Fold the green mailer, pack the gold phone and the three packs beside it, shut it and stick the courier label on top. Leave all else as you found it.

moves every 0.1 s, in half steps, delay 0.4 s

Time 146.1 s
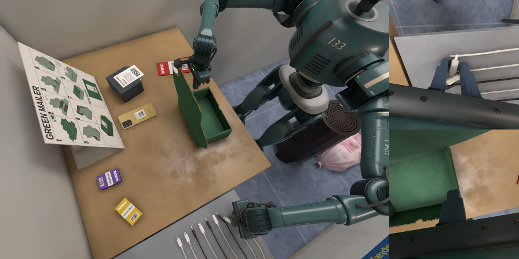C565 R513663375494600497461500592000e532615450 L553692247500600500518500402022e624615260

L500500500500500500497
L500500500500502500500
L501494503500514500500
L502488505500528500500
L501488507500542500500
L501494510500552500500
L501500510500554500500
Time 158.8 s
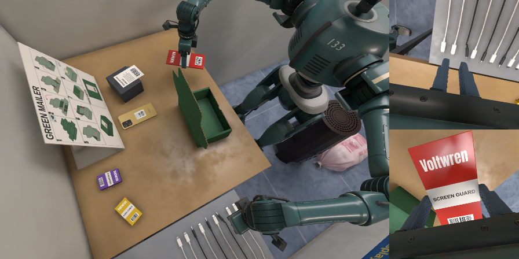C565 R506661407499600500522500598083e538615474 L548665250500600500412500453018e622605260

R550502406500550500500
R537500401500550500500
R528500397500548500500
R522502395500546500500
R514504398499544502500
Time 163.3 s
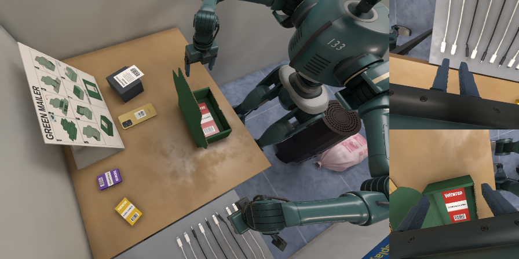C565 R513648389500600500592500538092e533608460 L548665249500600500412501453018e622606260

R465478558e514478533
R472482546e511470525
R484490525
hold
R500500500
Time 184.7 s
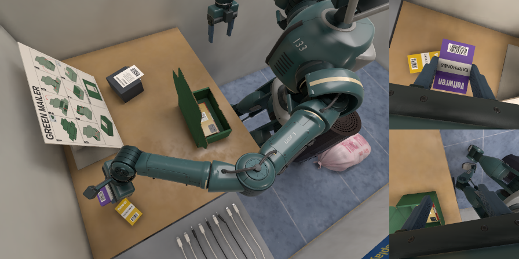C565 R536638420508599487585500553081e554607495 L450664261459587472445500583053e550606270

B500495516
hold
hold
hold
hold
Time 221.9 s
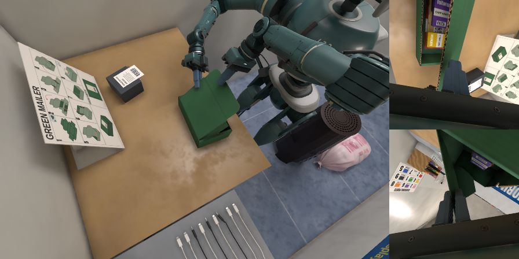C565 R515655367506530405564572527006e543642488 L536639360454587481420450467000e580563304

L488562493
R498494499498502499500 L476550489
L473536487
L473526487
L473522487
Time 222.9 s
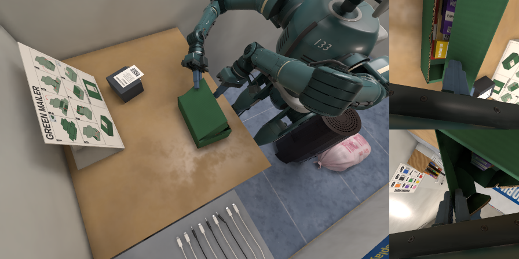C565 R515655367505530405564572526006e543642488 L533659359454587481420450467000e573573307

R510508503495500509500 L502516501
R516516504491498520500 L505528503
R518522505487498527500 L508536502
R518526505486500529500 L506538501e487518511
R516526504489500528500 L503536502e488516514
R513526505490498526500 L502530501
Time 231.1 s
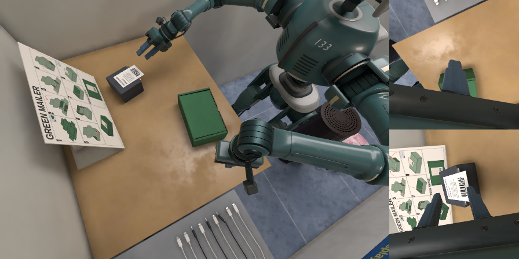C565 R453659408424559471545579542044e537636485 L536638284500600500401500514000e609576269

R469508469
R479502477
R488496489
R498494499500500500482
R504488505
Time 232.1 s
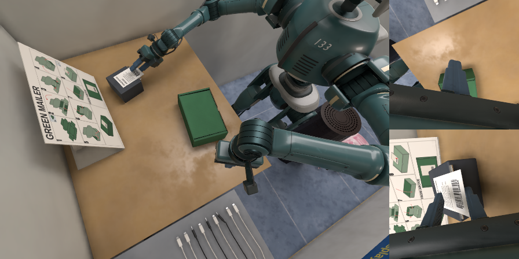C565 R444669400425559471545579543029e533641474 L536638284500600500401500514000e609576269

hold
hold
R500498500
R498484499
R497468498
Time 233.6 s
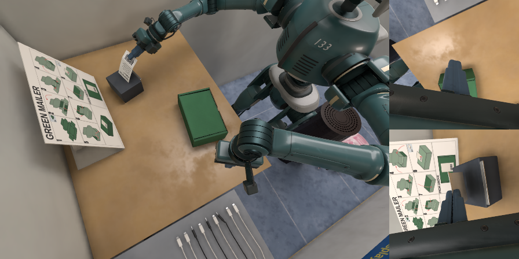C565 R443648399425559471545579543000e529633474 L536638284500600500401500514000e609576269

R504498497
R521488487500504500500
R541474475500508500500
R562464463500510500500
R572458458500512500500
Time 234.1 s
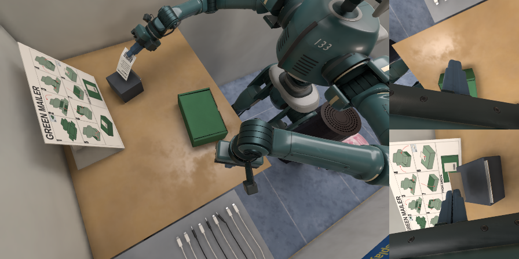C565 R443647399425559471545579543000e529633474 L536638284500600500401500514000e609576269

R578456454500514500500
R579454453500514500500
R582454452500514500500e475484442
R582456452500514500500e470462442
R583466450500514500500e470444440
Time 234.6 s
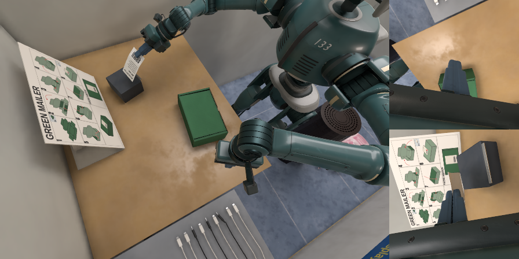C565 R457638391422559477548579539000e526633468 L536638284500600500401500514000e609576269

R586482449501516498500e472436436
R587506450501516498500e479446431
R585526451502514501500e486456426
R582540452500514500500e491462426
R581546454501514498500e497458416
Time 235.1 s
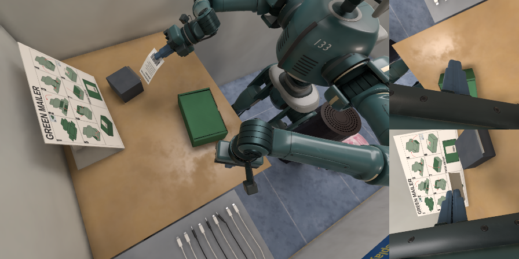C565 R479628378420558487552579532000e518622453 L536638284500600500401500514000e609576269

R581548454501514498500e503446408
R578546454500514500500e511436406 Le500498500
R571540459498512499500e520440406
R563536464499512497500e523460419
R552530472499510497500e525474431
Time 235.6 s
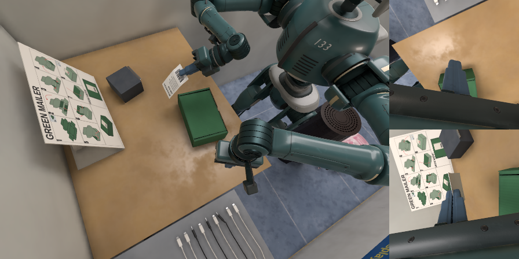C565 R502637364419558498556579525000e516610431 L536639284500600500401500514000e609576269

R539524479500506500500e523484446
R521512487
hold
R500502500499500497500
hold
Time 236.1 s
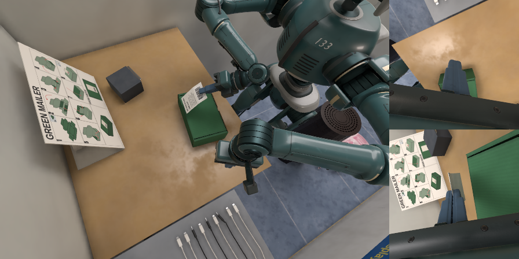C565 R519647355419558507558579519000e522600411 L536639284500600500401500514000e609576269

R500502500
R502512501e503492495
R501524503e504486493
R502528501e505488491
R503528502e505494491
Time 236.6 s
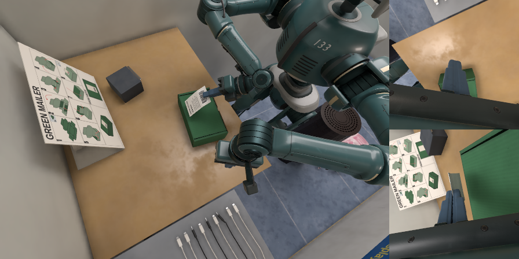C565 R520648353419559507559579518000e522600410 L536638284500600500401500514000e609576269

R516528504e509494484
R529532509e513492477
R531540510e515492474
R526542507e516494472
R518540505e518492471
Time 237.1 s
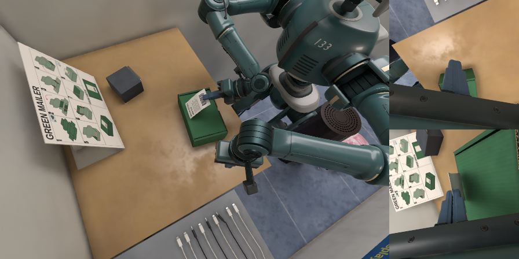C565 R521654354419558507559579518000e524597407 L536639284500600500401500514000e609576269

R511536504e520490472
R507530504e517492478
R503520502e511496485
Re503500495
R498500499500500500514
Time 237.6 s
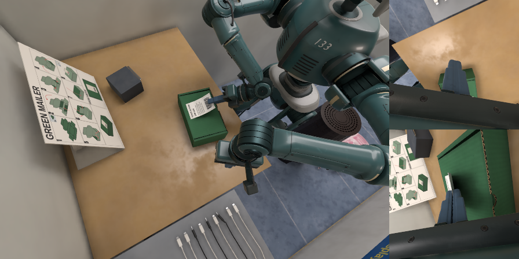C565 R527664356419558507559579518000e528595400 L536639284500600500401500514000e609576269

hold
hold
hold
R502498501
R510498503
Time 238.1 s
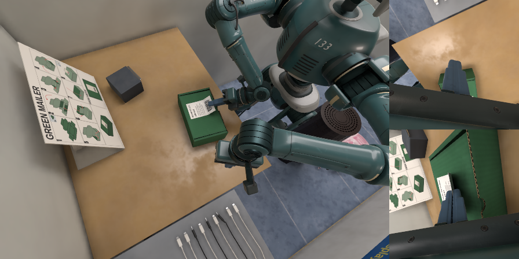C565 R528668356419558507559579518006e529594398 L536638284500600500401500514000e609575269

R518498505
R527496508
R531492510
R531484510e514478487
R526480507e520462484
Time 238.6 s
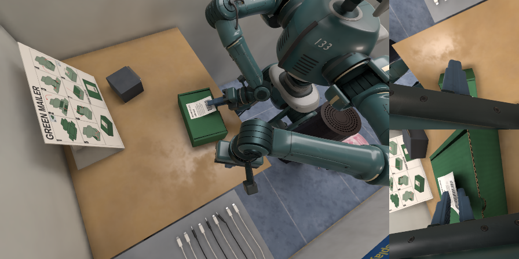C565 R529667357419558507559579518014e530594398 L536638284500600500401500514000e609575269

R516486504e515472490
hold
hold
hold
R474496493502500497486
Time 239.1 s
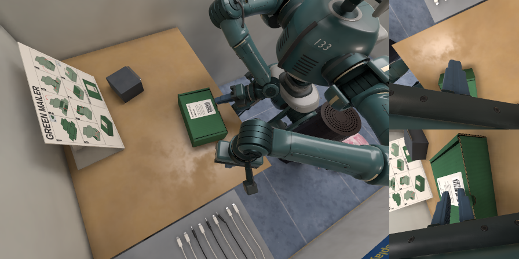C565 R537664359419558507558579518014e533589395 L536638284500600500401500514000e609576269

R450492483503500490500
R426488477505500487500
R416490474504500484500
R416500474503500486500
R424512476503500490500
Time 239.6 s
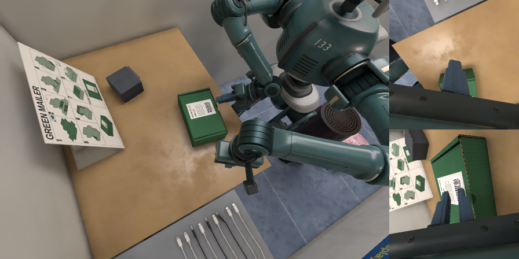C565 R533663358420560507560578519007e531588398 L536638284500600500401500514000e609576269

R442524481
R461532487
R482540492
R497542498
R500526500
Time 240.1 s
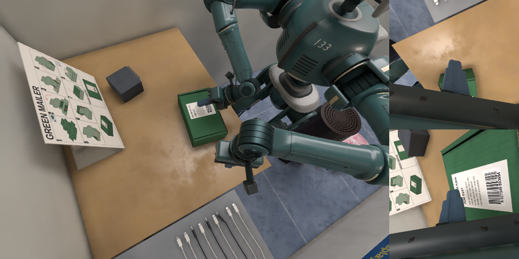C565 R512663352428568511569570521000e526589405 L536638284500600500401500514000e609576269

R502508501
R508488502
R519468506
R539474513
R554498519
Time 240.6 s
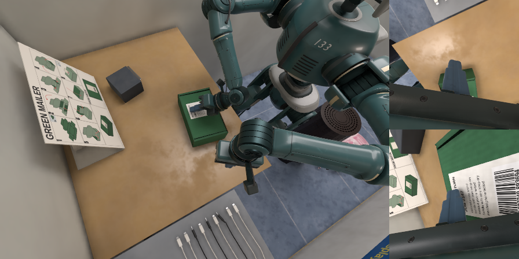C565 R509670350427567510568570521000e526593404 L536638284500600500401500514000e609576269

R539526513
R514538503
R500528500
R502508501
R508486502
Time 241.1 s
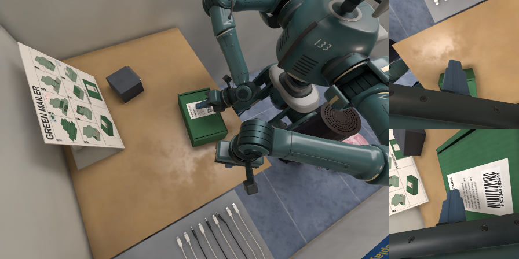C565 R517667353427568510568570522000e527591403 L536638284500600500401500514000e609576269

R519466506
R536472513
R552498518
R537526512
R514540503
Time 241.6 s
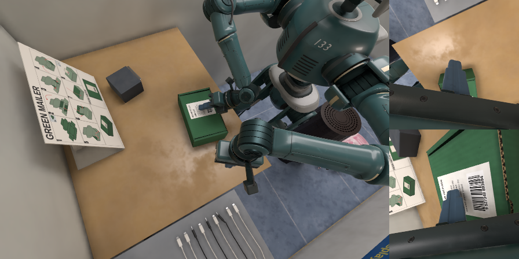C565 R519669353427568510568570522000e527591403 L536639284500600500401500514000e609576269

R502530501
R502508501
R508484502
R513462505
R510464503
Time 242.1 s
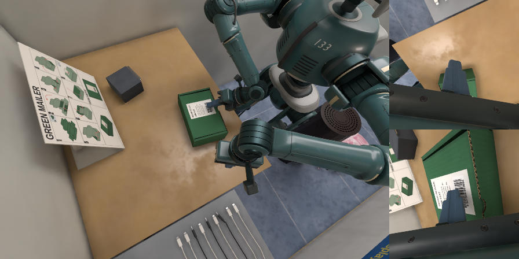C565 R527671356427567510568570521000e528593400 L536638284500600500401500514000e609576269

Re504482500
hold
hold
R519466506500500500540 L500500500500500500540
R541434513500500500540e513448505 L500500500500500500540
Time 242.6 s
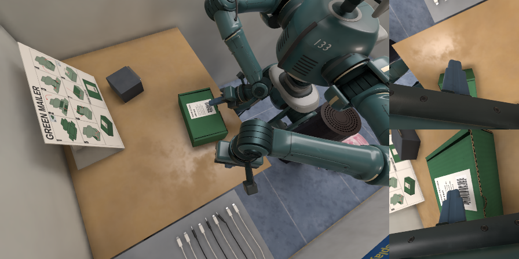C565 R529665357427568510568570522000e529589401 L536638284500600500401500514000e609576269

R549418516500500500540e529422502 L500500500500500500540
R549420516500500500540e540410502 L500500500500500500540
R543428513500500500540e536426506 L500500500500500500540
R537438512500502500540e535438508 L500500500500500500540
R529450509501502498534e535444508 L500500500500500500540
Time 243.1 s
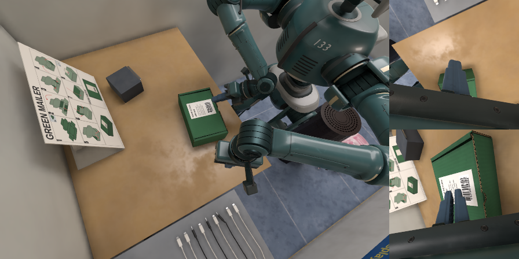C565 R534657358428568510568570522014e532579402 L536638284500600500401500514000e609576269

R523462508e526458507 L500500500500500500540
R513478505e511482504 L500500500500500500540
L500500500500500500540
L500500500500500500534
hold
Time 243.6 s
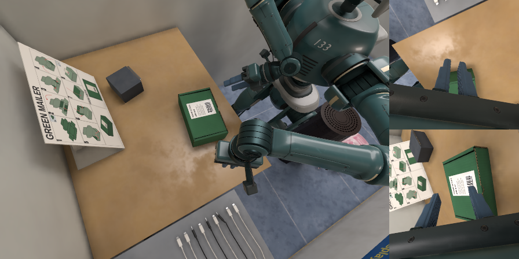C565 R545640361428569510569569521059e541563403 L536638284500600500401500514023e609576269

hold
hold
hold
hold
hold
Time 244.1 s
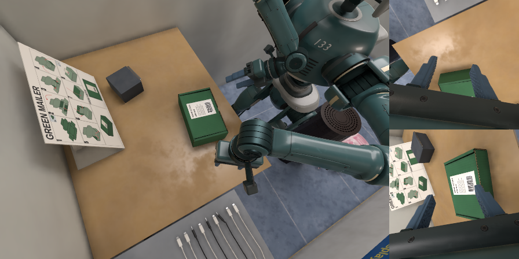C565 R546638362428569510569569521070e541562404 L536638284500600500401500514063e609576269

hold
hold
hold
hold
hold
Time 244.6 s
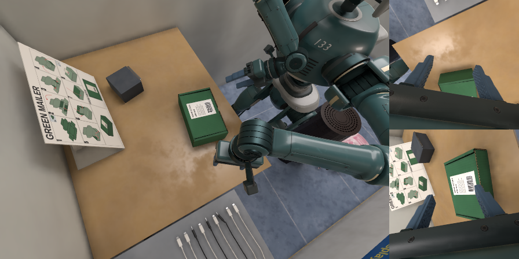C565 R546638362428569510569569521070e541562404 L536638284500600500401500514070e609576269

hold
hold
hold
hold
hold
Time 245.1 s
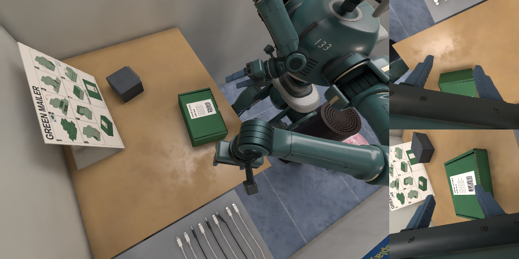C565 R546638362428569510569569521070e541562404 L536638284500600500401500514070e609576269

done
